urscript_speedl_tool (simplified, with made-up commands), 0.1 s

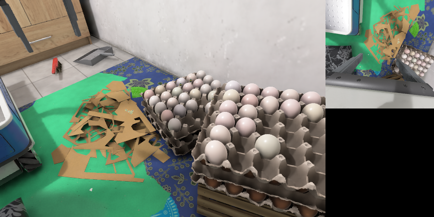R -330 192 577, 0 100 0, 75 0 66, 128. Camera 678, -6 64 77, 100 9 0

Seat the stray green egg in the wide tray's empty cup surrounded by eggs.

speedl(in_tool([-0.100, 0.028, 0.012, 0.00, 0.00, 0.00]), a=5)
rq_move(80)
